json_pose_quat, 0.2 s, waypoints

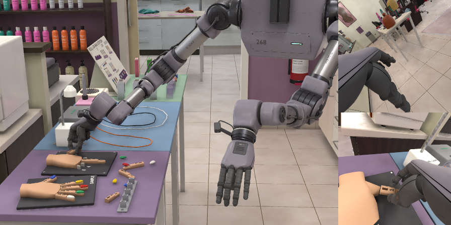R 347 -701 34, 31 -10 -94, -42 -91 -4, 6, tips 15 31 125, 22 61 126, 5 44 63, -12 43 56, -28 41 51. L 675 17 138, 14 -4 -99, -99 -11 -14, 96, tips 15 12 123, 26 -105 124, 5 -106 125, -16 -106 122, -40 -102 103. Base. Camera 1824 401 739, -86 -41 -30, -42 91 -2
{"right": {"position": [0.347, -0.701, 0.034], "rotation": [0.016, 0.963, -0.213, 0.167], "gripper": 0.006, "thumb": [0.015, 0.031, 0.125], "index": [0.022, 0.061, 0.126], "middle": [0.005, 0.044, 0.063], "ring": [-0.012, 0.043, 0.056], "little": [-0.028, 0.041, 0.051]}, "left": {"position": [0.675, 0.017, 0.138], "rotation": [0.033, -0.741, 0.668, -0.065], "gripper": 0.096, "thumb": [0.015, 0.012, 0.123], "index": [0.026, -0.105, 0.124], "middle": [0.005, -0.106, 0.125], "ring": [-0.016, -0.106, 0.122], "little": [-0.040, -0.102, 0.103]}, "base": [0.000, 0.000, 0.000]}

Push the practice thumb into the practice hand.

{"right": {"rotation": [0.018, 0.961, -0.218, 0.167], "gripper": 0.008, "thumb": [0.015, 0.030, 0.125], "index": [0.022, 0.062, 0.126], "ring": [-0.012, 0.042, 0.056], "little": [-0.027, 0.040, 0.051]}, "left": {"position": [0.676, 0.017, 0.138], "rotation": [0.029, -0.741, 0.668, -0.063]}}
